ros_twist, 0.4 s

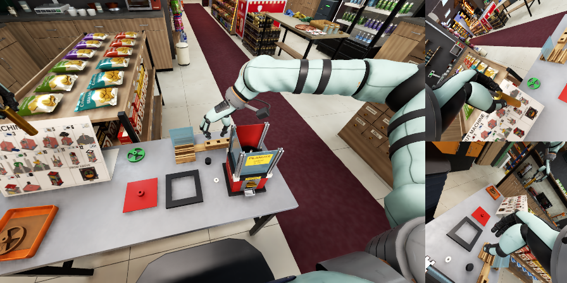R 430 -100 322, 0 1 -100, 7 100 1, 28, tips 13 19 105, 18 60 105, 3 59 106. L 500 397 433, 0 0 -100, -97 26 0, 12, tips 13 -25 105, 18 -52 105, 3 -49 105. Base. Head -12 45. Camera 107 -18 670, 64 -15 -75, -21 -98 1

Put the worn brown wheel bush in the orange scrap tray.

right_twist: {linear: {x: 0.001, y: -0.003, z: 0.000}, angular: {x: 0.00, y: 0.00, z: 0.00}}
right_gripper: {position: 0.029}
right_thumb: {thumb_x: 0.000, thumb_y: 0.000, thumb_z: 0.000}
right_index: {index_x: 0.000, index_y: 0.000, index_z: 0.000}
right_middle: {middle_x: 0.000, middle_y: 0.000, middle_z: 0.000}
left_twist: {linear: {x: 0.001, y: -0.003, z: 0.001}, angular: {x: 0.00, y: 0.00, z: 0.00}}
left_gripper: {position: 0.000}
left_thumb: {thumb_x: 0.000, thumb_y: 0.000, thumb_z: 0.000}
left_index: {index_x: 0.000, index_y: 0.000, index_z: 0.000}
left_middle: {middle_x: 0.000, middle_y: 0.000, middle_z: 0.000}
cmd_vel: {linear: {x: -0.003, y: -0.231}, angular: {z: 0.004}}
head: {pan: 0.00, tilt: 0.00}
